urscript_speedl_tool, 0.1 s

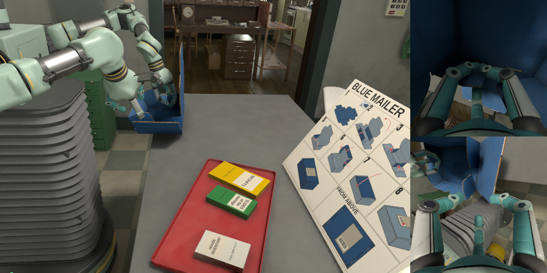R -195 328 784, 10 82 56, -38 55 -74, 52, tips 0 -38 146, 27 16 145, -28 16 146. L -124 448 1121, 33 94 0, -75 26 -60, 0, tips 0 7 146, 7 0 145, -3 -8 145. Base. Camera 1308, 2 47 88, 100 -4 0

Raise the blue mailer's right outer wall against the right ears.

speedl(in_tool([0.082, 0.117, 0.014, 0.60, -0.22, 0.14]), a=5) # right
rq_move(186) # right
set_thumb([0.000, 0.076, -0.013]) # right
set_index([-0.084, -0.058, -0.029]) # right
set_middle([0.089, -0.047, -0.029]) # right
speedl(in_tool([0.000, 0.000, 0.000, 0.00, 0.00, 0.00]), a=5) # left
rq_move(210) # left
set_thumb([0.000, 0.000, 0.000]) # left
set_index([0.000, 0.000, 0.000]) # left
set_middle([0.000, 0.000, 0.000]) # left
set_base([0.000, 0.000, 0.00])
